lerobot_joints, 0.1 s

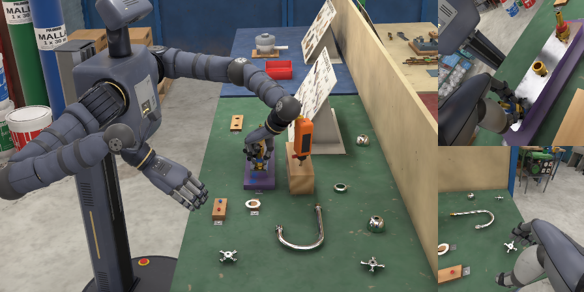R joints 128 113 -109 125 84 -65 48, 409 -423 175, 20 46 -86, 92 -40 0, 70, tips 15 4 125, 21 89 125, 4 89 125, -13 89 121, -27 90 109. L joints 88 -5 -95 49 116 -113 -138, 498 -22 66, 1 -2 -100, 96 -28 1, 15, tips 14 -33 123, 23 -60 124, 6 -65 124, -10 -43 56, -22 -42 51. Torso joints 658. Base. Camera 824 -1475 838, -27 86 -43, 96 28 -6
{"right_j1.pos": 127.8, "right_j2.pos": 113.4, "right_j3.pos": -109.2, "right_j4.pos": 125.4, "right_j5.pos": 84.4, "right_j6.pos": -64.9, "right_j7.pos": 47.9, "right_grip.pos": 73, "right_thumb_x.pos": 15.1, "right_thumb_y.pos": 4.2, "right_thumb_z.pos": 124.6, "right_index_x.pos": 20.9, "right_index_y.pos": 89.2, "right_index_z.pos": 125.4, "right_middle_x.pos": 3.7, "right_middle_y.pos": 89.3, "right_middle_z.pos": 125.4, "right_ring_x.pos": -12.8, "right_ring_y.pos": 89.5, "right_ring_z.pos": 121.4, "right_little_x.pos": -27.5, "right_little_y.pos": 89.7, "right_little_z.pos": 109.0, "left_j1.pos": 88.5, "left_j2.pos": -5.4, "left_j3.pos": -95.5, "left_j4.pos": 48.6, "left_j5.pos": 116.4, "left_j6.pos": -113.0, "left_j7.pos": -138.4, "left_grip.pos": 15, "left_thumb_x.pos": 13.6, "left_thumb_y.pos": -33.0, "left_thumb_z.pos": 123.1, "left_index_x.pos": 23.2, "left_index_y.pos": -60.2, "left_index_z.pos": 123.7, "left_middle_x.pos": 5.8, "left_middle_y.pos": -64.9, "left_middle_z.pos": 124.4, "left_ring_x.pos": -10.3, "left_ring_y.pos": -42.9, "left_ring_z.pos": 55.6, "left_little_x.pos": -21.9, "left_little_y.pos": -41.9, "left_little_z.pos": 51.1, "t1.pos": 657.6, "forward.pos": 0.0, "left.pos": 0.0, "turn_left.pos": 0.0}

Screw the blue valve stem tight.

{"right_j1.pos": 127.9, "right_j2.pos": 113.6, "right_j3.pos": -108.7, "right_j4.pos": 125.6, "right_j5.pos": 84.7, "right_j6.pos": -65.4, "right_j7.pos": 47.8, "right_grip.pos": 73, "right_thumb_x.pos": 15.1, "right_thumb_y.pos": 4.5, "right_thumb_z.pos": 124.6, "right_index_x.pos": 20.8, "right_index_y.pos": 88.8, "right_index_z.pos": 125.4, "right_middle_x.pos": 3.7, "right_middle_y.pos": 88.8, "right_middle_z.pos": 125.4, "right_ring_x.pos": -12.8, "right_ring_y.pos": 89.5, "right_ring_z.pos": 121.3, "right_little_x.pos": -27.4, "right_little_y.pos": 90.9, "right_little_z.pos": 108.8, "left_j1.pos": 93.1, "left_j2.pos": -9.7, "left_j3.pos": -104.3, "left_j4.pos": 50.3, "left_j5.pos": 115.6, "left_j6.pos": -115.0, "left_j7.pos": -157.5, "left_grip.pos": 0, "left_thumb_x.pos": 12.5, "left_thumb_y.pos": -53.1, "left_thumb_z.pos": 114.6, "left_index_x.pos": 22.2, "left_index_y.pos": -53.3, "left_index_z.pos": 121.2, "left_middle_x.pos": 5.8, "left_middle_y.pos": -53.5, "left_middle_z.pos": 119.9, "left_ring_x.pos": -10.5, "left_ring_y.pos": -42.8, "left_ring_z.pos": 55.6, "left_little_x.pos": -21.2, "left_little_y.pos": -41.1, "left_little_z.pos": 51.9, "t1.pos": 655.5, "forward.pos": 0.1, "left.pos": 0.0, "turn_left.pos": 0.0}
